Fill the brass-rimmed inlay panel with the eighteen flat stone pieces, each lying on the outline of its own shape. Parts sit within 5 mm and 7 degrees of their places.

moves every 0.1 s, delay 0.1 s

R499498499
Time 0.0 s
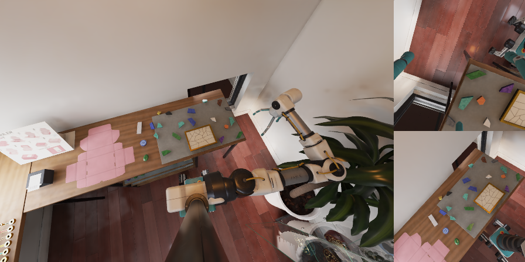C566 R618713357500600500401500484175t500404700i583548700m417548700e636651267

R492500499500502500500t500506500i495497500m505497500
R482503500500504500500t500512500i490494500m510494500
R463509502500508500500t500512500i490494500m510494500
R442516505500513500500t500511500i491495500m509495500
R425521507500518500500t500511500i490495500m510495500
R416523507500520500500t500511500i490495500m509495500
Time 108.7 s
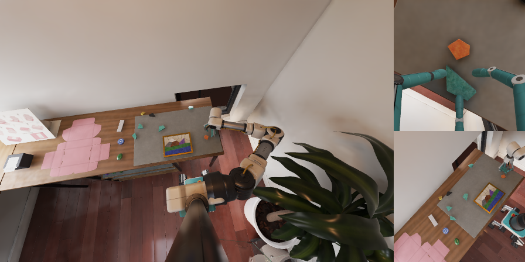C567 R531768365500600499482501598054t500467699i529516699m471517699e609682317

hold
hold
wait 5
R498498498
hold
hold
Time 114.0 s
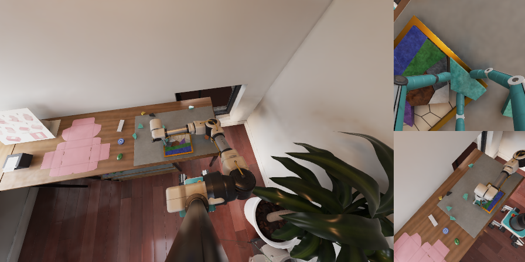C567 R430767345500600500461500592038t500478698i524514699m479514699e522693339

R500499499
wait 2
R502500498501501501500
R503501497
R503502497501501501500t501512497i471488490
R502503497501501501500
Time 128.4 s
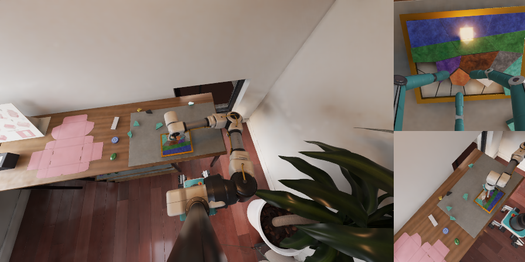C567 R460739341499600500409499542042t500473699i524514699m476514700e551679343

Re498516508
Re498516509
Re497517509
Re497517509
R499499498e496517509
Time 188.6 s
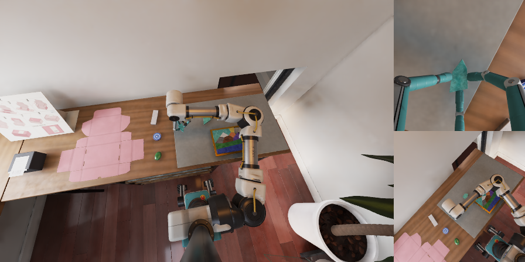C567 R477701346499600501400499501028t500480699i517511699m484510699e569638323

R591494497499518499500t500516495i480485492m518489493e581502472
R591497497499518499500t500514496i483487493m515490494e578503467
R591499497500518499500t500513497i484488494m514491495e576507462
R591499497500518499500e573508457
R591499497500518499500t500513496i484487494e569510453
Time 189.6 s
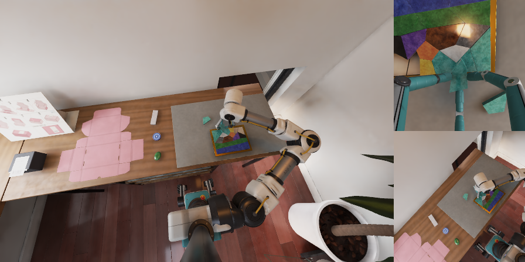C567 R546701345500600500412500547028t500479699i517510699m484510699e621644290

R557515498500511499500
R534511498
R517506499
hold
hold
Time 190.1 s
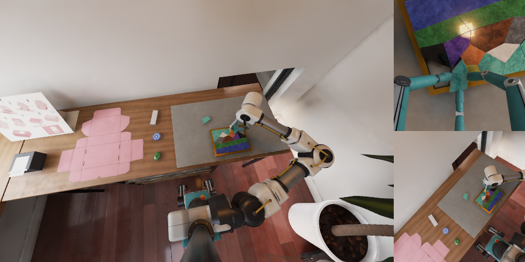C567 R564706345500600500418500557028t500479699i517510699m484510699e627647280

hold
hold
R499501500
R499502501499500501500
R500503501
R499503500
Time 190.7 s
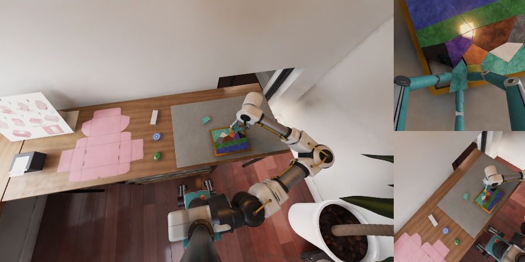C567 R564707345500600499418501557028t500479699i517510699m484510699e628648281

R499502497
R498501495
R499500495500500503500i484486493
R500499496500500505500
R502499498499500508500
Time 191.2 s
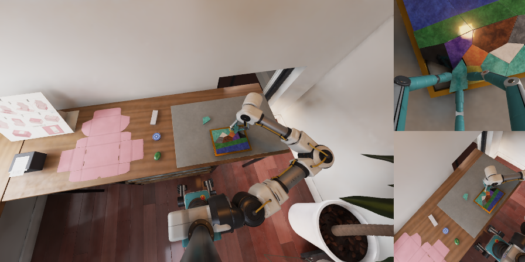C567 R564708345498600499418499557028t500479699i518510699m484510699e628648279

R502500499499501509500
R502500500499500509500
R502501499499500508500t500510497i488490495m510493496
Rt500504499i496497499m503498499
Rt500499500i500501500m499500500
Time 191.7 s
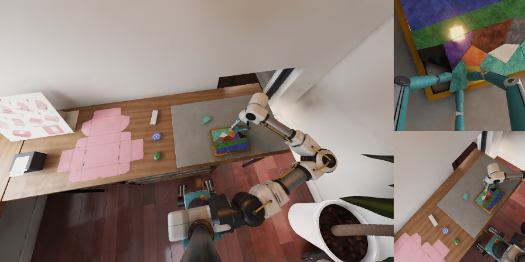C567 R564708345487599497419491557028t500479699i518510699m484510699e631649275

Rt500499500i501501500m499501500
Rt500498500i502501500m499501500
Rt500498500m498501500
Rt500497500i503501500m498501500
Rt500498500m497502500
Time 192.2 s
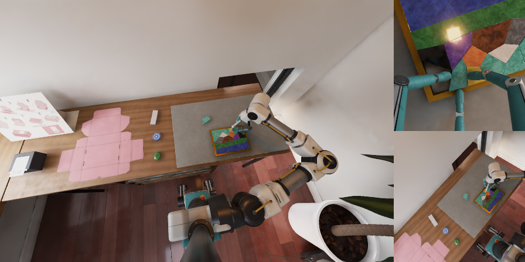C567 R564709344486599497419490557035t500475699i521512700m481511699e631650275

Ri502501500m497501500
R499499499
R499498499m498501501
R499489499
R499480499
R499480499
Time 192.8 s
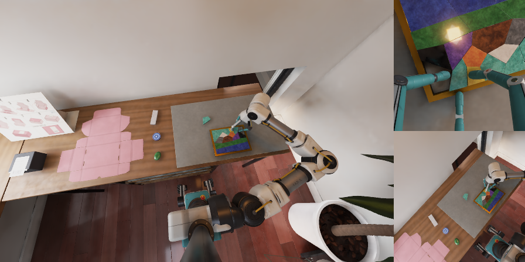C567 R564708344486599497419490557040t500474699i522513700m477513700e631649275

hold
hold
hold
hold
R491493502t500497501i503502500m498501500
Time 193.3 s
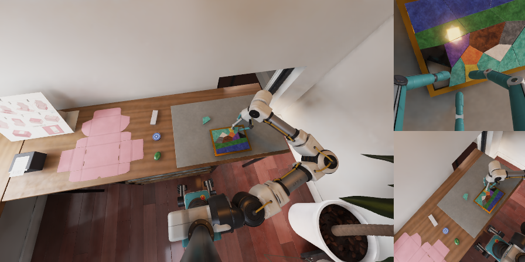C567 R564704345486599497419490557040t500474699i523513700m477514700e631648275

R480489506500501499500t500493501i506504500m494503500
R461488514500502497500t500493500e479489533
R445492520501502495500
R434496524501502494500
R429497526501502494500
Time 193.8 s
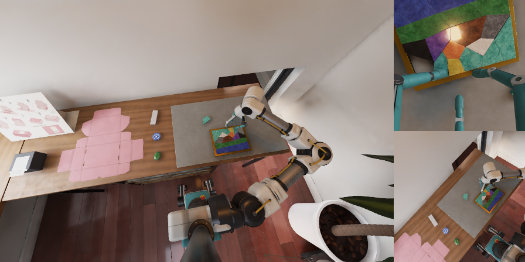C567 R551701350490599498419493559054t500467699i528517700m471517700e622645288

R428498526501503495500
R427500527502503495500e443490552
R427505527502503495500e439492549
R428510526502503495500e438494544
R439515521502502496500
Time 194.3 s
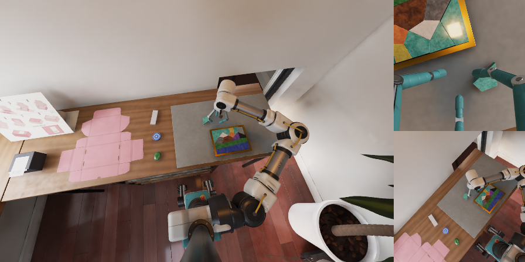C567 R524702361497600499421499562054t500467699i528517700m471517700e600641309

R454517515502502497500
R472513509
hold
hold
hold
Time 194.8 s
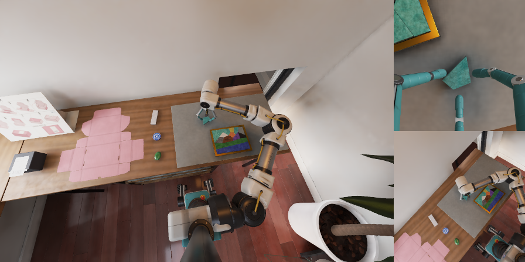C567 R513707366500600500422500563054t500467699i528517700m471517700e590642315

hold
R499507499500499500500
R499513499t500503500i498499500m502499500
R499517498t500504499i494496498m506497498
R499515498t500502500i498499500m502499500
R499510498t500504500i496498500m504498500
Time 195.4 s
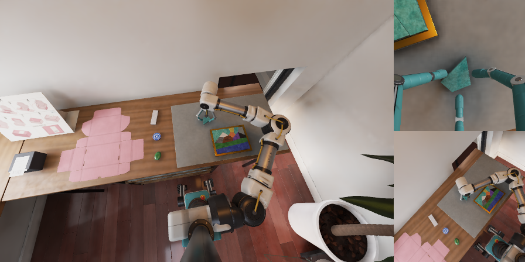C567 R513711366500600500422500562046t500470699i525514699m475515699e590644315

Ri497498501m503498501
R499501499t500504500m504498500
Rt500500501i500499500m501499500
Rt500506499i492495498m508495498
Rt500513497i484491495m516490495
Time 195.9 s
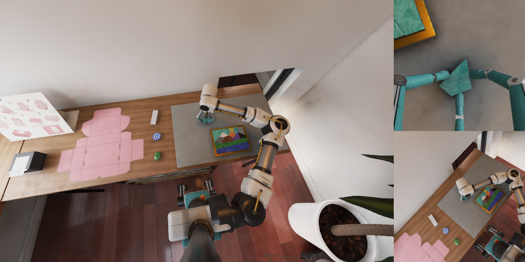C567 R513713366500600500422500562043t500472700i523513700m476514700e590645316

Rt500518494i479488492m521487492
R499497499i481489493
R499490499t500516495
R501481498500499500500
R509473495500495500500m519486493
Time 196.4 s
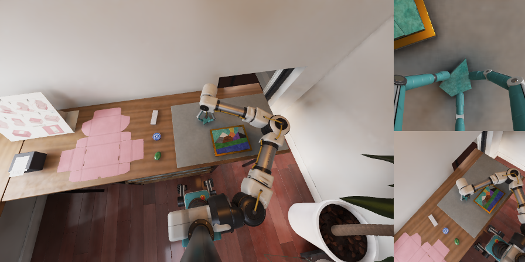C567 R513712366500600500422500562038t500474699i521513699m478514699e590644315

R521469491500489500500
R542470483500479500500e536491478
R561474476500470500500e552495466
R574482470500463500500e561502457
R580490468500459499500e562507451
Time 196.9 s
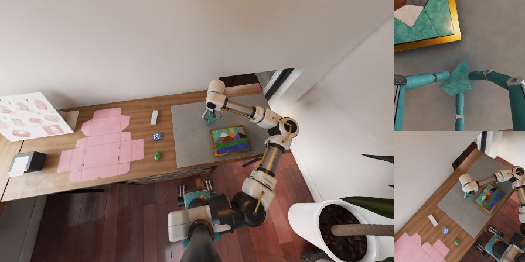C567 R526702361500600500410499543038t500474699i521513699m478513699e604641306

R581496467500458499500e560509446
R581499467500458499500
R581503467500458499500
R579507468499459499500
R567512473499465499500i482488494m518485493
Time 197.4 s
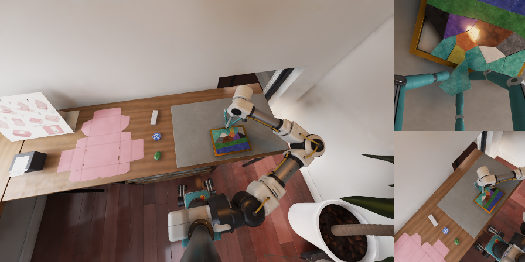C567 R557701349499600501401499490038t500474699i521513699m478513699e625646284

R551514478499473499500
R530511486500483499500
hold
R505502497
hold
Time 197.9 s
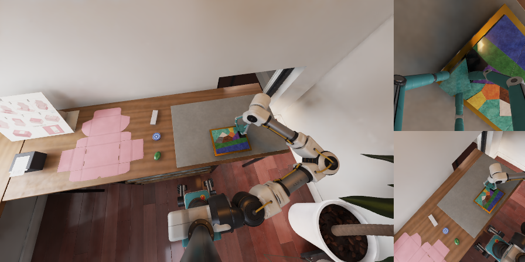C567 R573706343500600500408500461038t500473699i520512699m478513699e631649273

Ri483488494
hold
hold
R499500499499500500500
R498502498498500500500
R498503498
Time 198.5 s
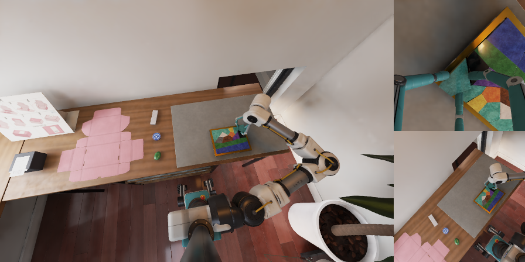C567 R573707343500600499408500461038t500473699i520512699m478513699e631649274

R498503498
R498502498
R497500498t500516496i484487494m518485493
R498500498499500502500
R499499499499500505500
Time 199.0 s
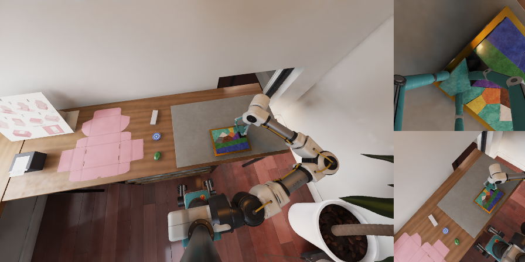C567 R572708342500600498408499461038t500473699i521512699m478512699e631650274

R501499500498500507500
R502499500498500508500
R501500500498500508500
R500500499498500506500t500512497i487491496m514489495
R500500499499500504500t500504499i496497499m505496499
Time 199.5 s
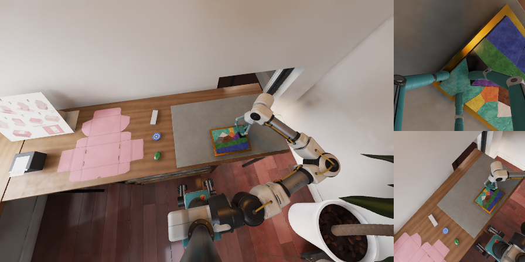C567 R573708342490599495409489461039t500473699i521512699m478512699e633650272

Rt500499500i501500500m499500500
Rt500499500i501501500m499501500
Rt500499500i501501500m498501500
Rt500498500i502501500m498501500
Ri502501500m497501500
